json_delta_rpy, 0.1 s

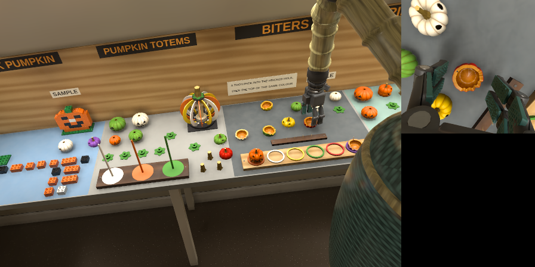R 657 -433 48, 0 0 -100, -94 34 0, 77. Base. Camera -64 557 1054, 65 -37 -67, -58 -81 -12

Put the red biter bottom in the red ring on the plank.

{"arm": {"position": {"x": -0.1, "y": 1.4, "z": -7.6}}}
